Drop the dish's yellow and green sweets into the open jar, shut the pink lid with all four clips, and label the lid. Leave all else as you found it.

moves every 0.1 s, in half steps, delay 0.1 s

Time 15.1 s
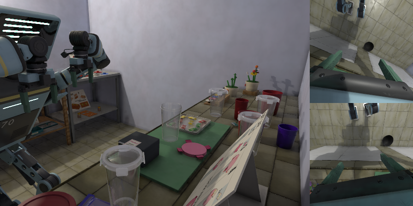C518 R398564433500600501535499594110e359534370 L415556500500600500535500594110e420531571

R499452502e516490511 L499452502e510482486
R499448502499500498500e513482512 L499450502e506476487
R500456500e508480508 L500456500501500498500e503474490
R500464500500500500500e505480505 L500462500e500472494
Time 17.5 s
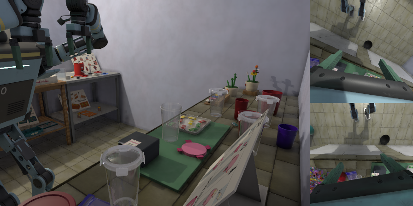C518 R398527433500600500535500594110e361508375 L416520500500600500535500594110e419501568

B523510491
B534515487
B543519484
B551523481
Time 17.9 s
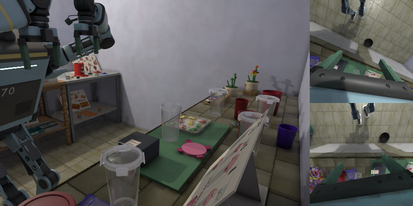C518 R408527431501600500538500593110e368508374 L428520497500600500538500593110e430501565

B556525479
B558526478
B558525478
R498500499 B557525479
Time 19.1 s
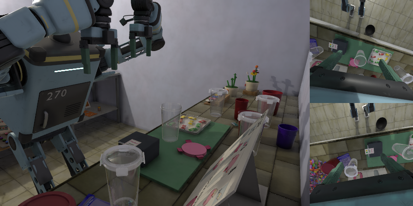C518 R459527417500600500550500586110e412508366 L488520480499600500550500586110e502501546

hold
hold
hold
hold
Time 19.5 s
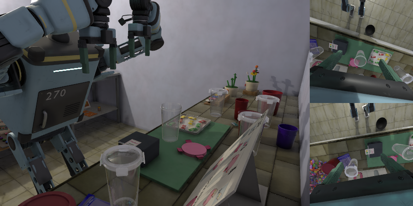C518 R459527417500600500550500586110e412508366 L487520480500600500550500586110e502501546

hold
L514516510e498504520
L533534522500500500489e494504544
L550550535500502500500e491510562
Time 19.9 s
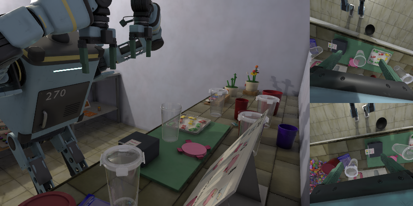C518 R459527417500600500550500586110e412508366 L490524482500600500550500586110e501501551

L561562542500502500479e487512569
L566568546500502500500e491526562
L568570546500502500489e497544555
L567572544501504498500e497546549
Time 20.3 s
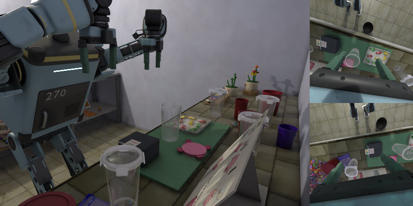C518 R459527417500600500550500586110e412508366 L502536490499600500552500586082e500505562

L567572544501502498490
L566570546501502498500
L566568546498502499489
L568570546498502499500
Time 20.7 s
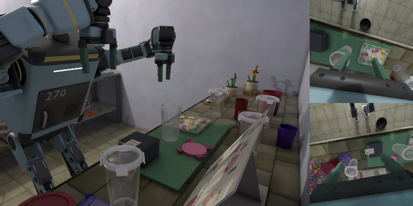C518 R459527417500600500550500586110e412508366 L519554501499600500554500584056e498517573

L568572546501502498490
L569570544501502498500
L569570544501502498495
L568572546501504498500e494520515
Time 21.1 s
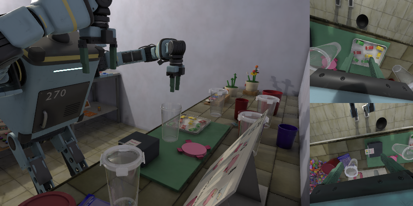C518 R459527417500600500550500586110e412508366 L534569511500600500555500583041e497524578

L566570546e498516506
L566570546500502500500
L567570544500502500500
L567570544
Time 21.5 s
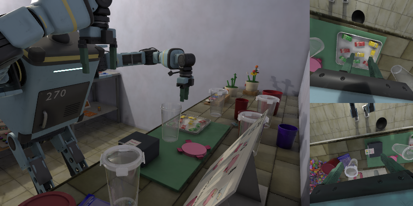C518 R459527417500600500550500586110e412508366 L546583520499600500557500582041e497527579

L563568541501502498500
L549558533
L532542519
L516520509
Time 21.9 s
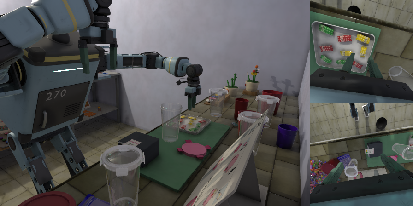C518 R459527417500600500550500586110e412508366 L558597529500600500558500582041e498532576

hold
L501500498
hold
hold
hold
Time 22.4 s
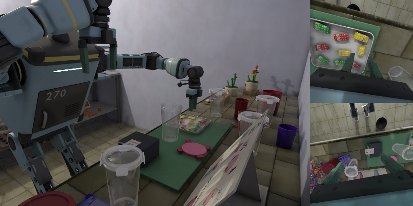C518 R459527417500600500550500586110e412508366 L560599529500600500558500582041e499533575

L501516498500500500496
L501534498500498500494
L501548498e505510491
L501552498e502510492
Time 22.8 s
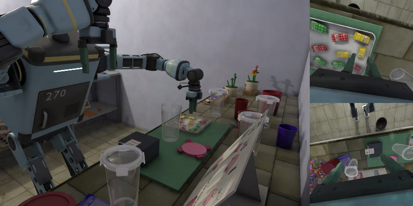C518 R459527417500600500550500586110e412508366 L560605529500600501557500582035e499535574

L501542498
L500528500
L500512500
hold
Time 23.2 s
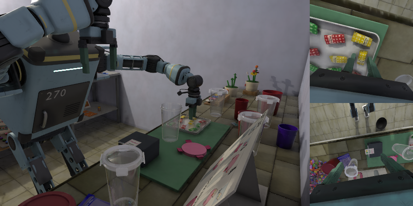C518 R459527417500600500550500586110e412508366 L560611529500600500557500582035e500537573

hold
L500500500500500500484
hold
hold
hold
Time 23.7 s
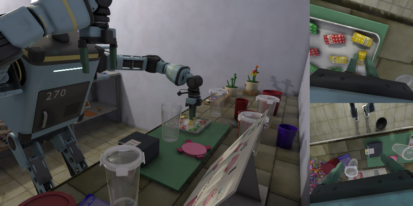C518 R459527417500600500550500586110e412508366 L560612529500600500557500582024e500537573

hold
hold
L497478495
L492456485500502500500
L479442465500510500500
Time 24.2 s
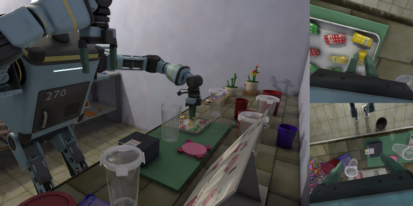C518 R459527417500600500550500586110e412508366 L559608528500600500557500582023e500536573

L468436445500520500500
L463432433500524500500
L461432431499524502500e510470480
L461432433499526502500
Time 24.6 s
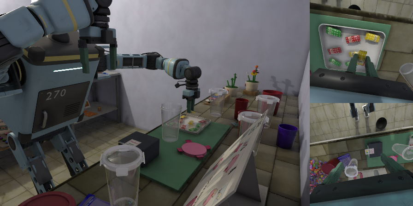C518 R459527417500600500550500586110e412508366 L553596518501600500567499575023e500532573

L463428433500526500500
L463430433500526500500
L461430433500526500500
L459436430500524500500
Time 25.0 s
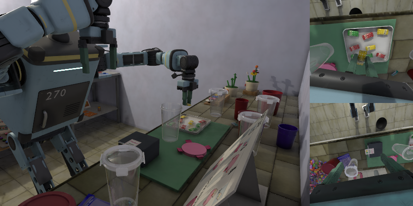C518 R459527417500600500550500586110e412508366 L545581503501600500580500560023e502526567

L457442425500524500500e514470452
L451456422502526501500e513470446
L448470419501526502500e512478443
L447484416499522502500
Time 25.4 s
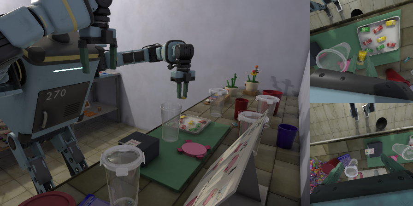C518 R459527417500600500550500586110e412508366 L534568485501600501591499541023e506519554

L449496417498518499500
L458512436500512500500
L471516456500506500500
L485512479
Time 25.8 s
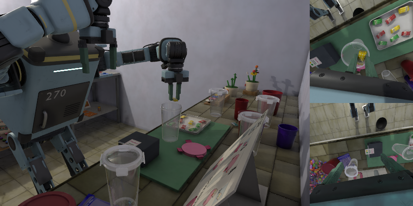C518 R459527417500600500550500586110e412508366 L525567470500600501595499531023e507519545

hold
hold
hold
L501500498500500500514
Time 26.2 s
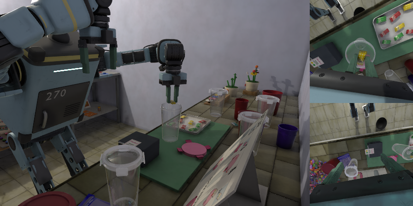C518 R459527417500600500550500586110e412508366 L523569468500600500595500530023e507520543

hold
L500500500
hold
L503498503
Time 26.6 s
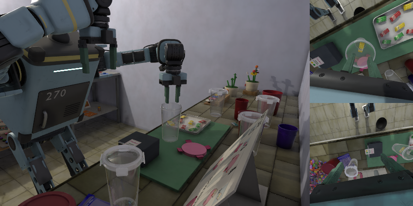C518 R459527417500600500550500586110e412508366 L523569467500600500595500530037e507520542

L517492515500506500500
L533486532500512500500
L552492552500520500500e496494536
L566504567500528500500
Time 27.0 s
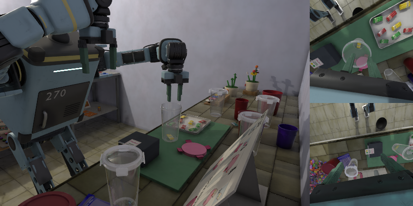C518 R459527417500600500550500586110e412508366 L526567471500600500597500526037e507520545

L574522571500532500500
L572540568500532500497
L564560560500532500500
L559572550501532498500e500530516
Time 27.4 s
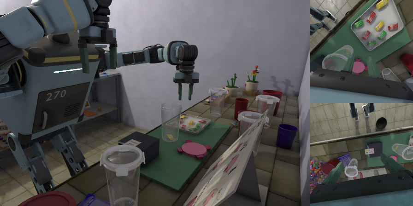C518 R459527417501600500550500586110e412508366 L541572485499600500600501504034e506523553

L554580544501532498500e499528510
L551582541501532498500e501528502
L550584543501532498500
L551578541501528498500
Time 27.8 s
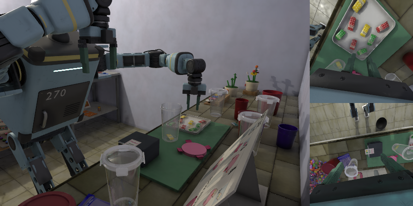C518 R459527417500600500550500586110e412508366 L555591497500600500597500476034e506531556

L540560534501518498500
L527544522500508500500
L514522510
hold
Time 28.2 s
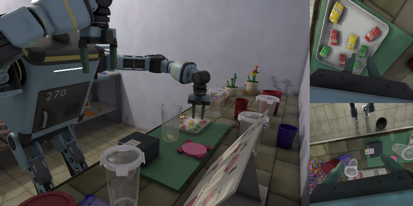C518 R459527417500600500550500586110e412508366 L563603503499600500594501465034e506536554

hold
hold
L501522498
L499542498
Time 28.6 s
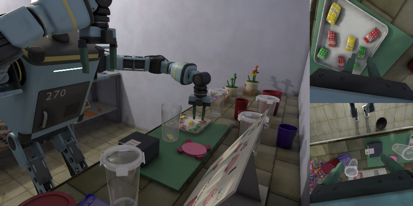C518 R459527417500600500550500586110e412508366 L563603503500600500594500466034e506536554

L499542498500502500500
L500530500
L500518500
hold
